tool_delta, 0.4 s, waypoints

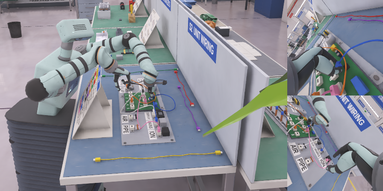R -100 606 1410, 4 100 1, 90 -4 43, 19, tips 13 17 105, 13 61 105, 5 36 62. L 29 815 1754, 0 100 0, 8 0 -100, 7, tips 13 -25 105, 13 -53 106, 6 -37 54. Base. Camera 1660, -1 42 91, 100 2 0

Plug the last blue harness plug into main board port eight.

R501500499500500500499t500500500i500500500m500500499 L488499502500500500493t501491498i501509498m500500500 B500500499
